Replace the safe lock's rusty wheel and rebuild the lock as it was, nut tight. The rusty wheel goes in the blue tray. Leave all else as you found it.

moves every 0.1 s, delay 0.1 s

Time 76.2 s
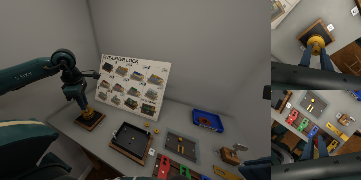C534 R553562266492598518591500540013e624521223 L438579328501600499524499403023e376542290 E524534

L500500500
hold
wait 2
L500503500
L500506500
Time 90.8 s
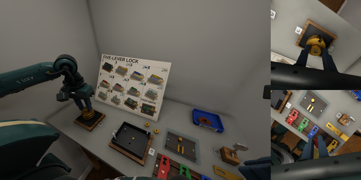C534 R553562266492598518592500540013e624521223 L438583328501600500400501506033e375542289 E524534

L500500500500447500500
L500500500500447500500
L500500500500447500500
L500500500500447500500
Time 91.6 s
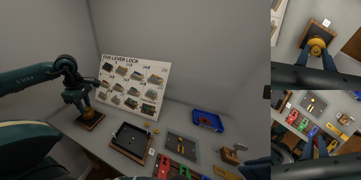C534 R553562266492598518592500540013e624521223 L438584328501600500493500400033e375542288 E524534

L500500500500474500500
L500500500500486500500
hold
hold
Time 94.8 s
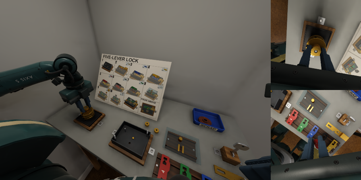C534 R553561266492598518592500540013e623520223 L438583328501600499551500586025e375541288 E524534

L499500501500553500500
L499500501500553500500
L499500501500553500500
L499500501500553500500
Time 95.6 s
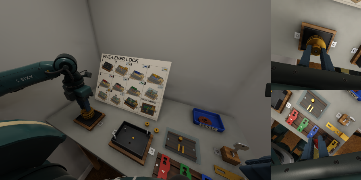C534 R553561266492598518592500540013e623520223 L438583328501600499587499450025e375541289 E524534

L500500501500526500510
L500500501500514500508
hold
hold
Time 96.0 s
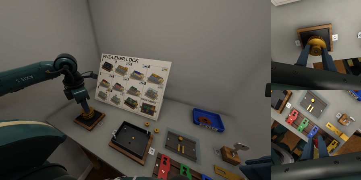C534 R553561266492598518592500540013e623520223 L438583329501600499566499425033e375541289 E524534

L500500499500498500500
L500500500500490500500
L500500500500479500500
L500500500500467500500
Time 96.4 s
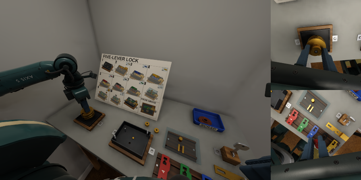C534 R553561266492598518592500540013e623520223 L438583328501600499573499432033e375541289 E524534

L500500500500457500500
L500500500500451500500e499502500
L500500500500449499500
L500500500500449500500
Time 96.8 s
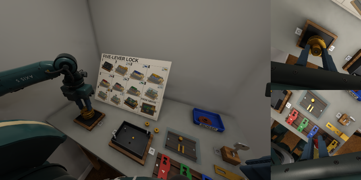C534 R553561266492598518592500540013e623520223 L438583328501600499600499490033e375541289 E524534

L500500500500449500500
L500500500500449500500
L500500500500449500500
L500500500500449500500
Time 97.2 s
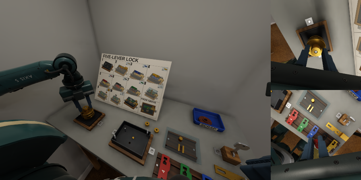C534 R553561266492598518592500540013e623520223 L438582328501600500579499562033e375541288 E524534

L500500500500448500500
L500500500500448500500
L500500500500449500500
L500500500500449500500
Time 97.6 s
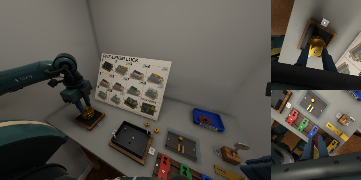C534 R553561266492598518592500540013e623520223 L438583328501600500514500599033e375540288 E524534

L500500500500449500500e499502501
L500500500500451500500
L500500500500454500500
L500500500500464500500
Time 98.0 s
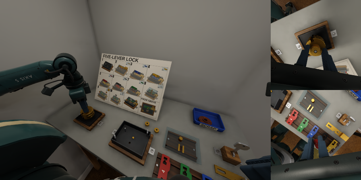C534 R553561266492598518592500540013e623520223 L438582328501600500443501582033e375541288 E524534

L500499500500475500500
L500500500500487500500
hold
hold
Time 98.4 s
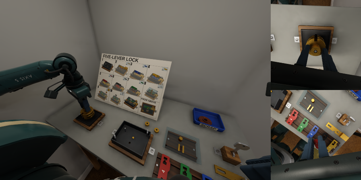C534 R553561266492598518592500540013e623520223 L438582329501600500420501560033e375540288 E524534

hold
L500500500500500500467
hold
hold
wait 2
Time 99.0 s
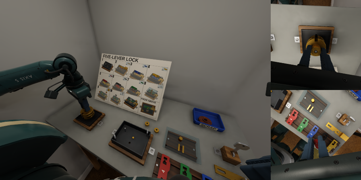C534 R553561266492598518592500540013e623520223 L438582328501600500420501561024e375540288 E524534

hold
L499500500500507500500
L499500500500518500500
L499500500500531500500
L499500500500544500500
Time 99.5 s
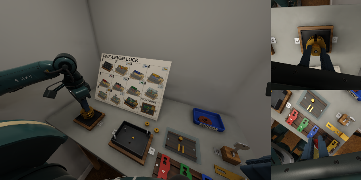C534 R553561266492598518592500540013e623520223 L438582328501600499428501570024e375540288 E524534

L499500500501552500500
L499500500501555500500
L500500500500557500500
L500500500500557501500
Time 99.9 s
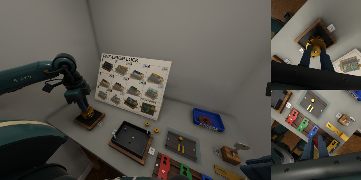C534 R553561266492598518592500540013e623520223 L438583328502600500492500600023e375540288 E524534

L500500500500556500500
L500500500500556500500
L500500500500556500500
L500500500500556500500
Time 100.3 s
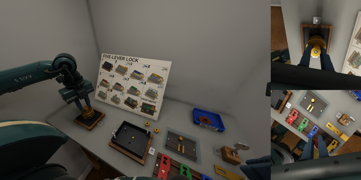C534 R553561266492598518592500540013e623520223 L438583328501600500568499574025e375540288 E524534

L500500499500549500500
L500500499500536500500
L500500500500522500500
L499500500500511500500
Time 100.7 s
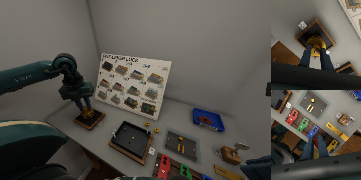C534 R553561266492598518592500540013e623520223 L438583328501600499599499515024e375540288 E524534

hold
hold
L500500500500509500500
L500500500500517500500
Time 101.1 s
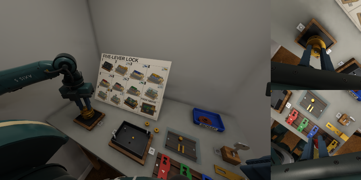C534 R553561266492598518592500540013e623520223 L438583328502600499600498506024e375540288 E524534

L499500500500520500500
L499500500500518500500
L499500500500511500500
hold
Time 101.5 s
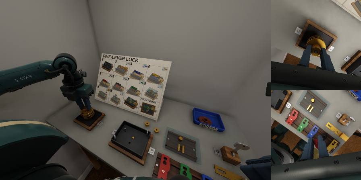C534 R553561266492598518592500540013e623520223 L438583328502600499598498481025e375540288 E524534

hold
L499500500500500501515
hold
hold
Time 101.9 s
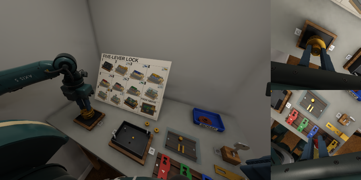C534 R553561266492598518592500540013e623520223 L438583328501600499598499478025e375540288 E524534

hold
hold
hold
R487500507502498501500 L500492500
R473499514505496502500 L498483500
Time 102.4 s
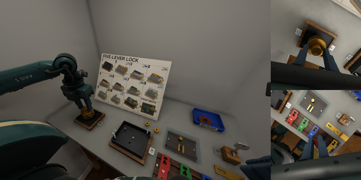C534 R553561266492598518592500540013e623520223 L438583328501600499598499478040e375540288 E524534

R461499520508495504500 L488474500500502499500
R454499523509494505500e480484538 L475469498500505499500e494496484
R450499524510492506500e475484540 L460476496500508500500
R449498525510492506500e473487540 L451489496500510500500
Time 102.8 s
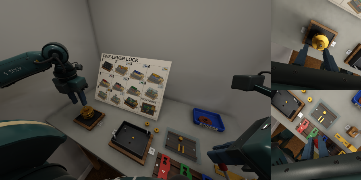C534 R538560274486595527588499547013e617514237 L433572328501600499597498475040e374539285 E524534

R449498526509493506500e471490539 L455496497500510500500
R450499525509493507500e469494536 L466497497500508500500
R449499525509493507500e469495533 L481498499
R449498525509492507500e468497531 L494499500500501501500
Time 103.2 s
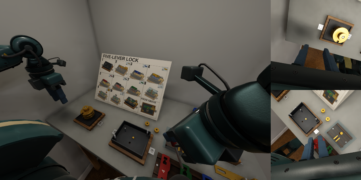C534 R516560284475589538583499556013e604510254 L415569327502600499592498462040e370535269 E524534

R449498525509492507500
R450497525509493508500
R450498525509493508500
R449498525509493508500
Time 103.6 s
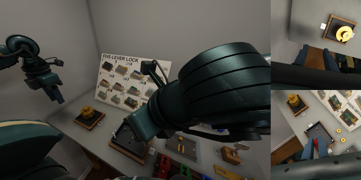C534 R494559295462581545576500565013e590510267 L413569327501600499592499461040e370535268 E524534

R449497525508493508500
R450497525508493509500
R450497524508492509500
R450497524508492509500
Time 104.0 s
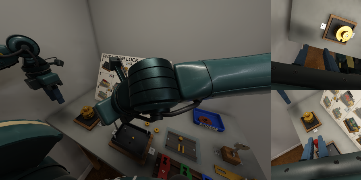C534 R472559306448570549569500573013e576514277 L413569327501600500592499461040e370535268 E524534

R450497525507493509500
R450497525507493509500
R450497524507493509500
R453499522507494509500
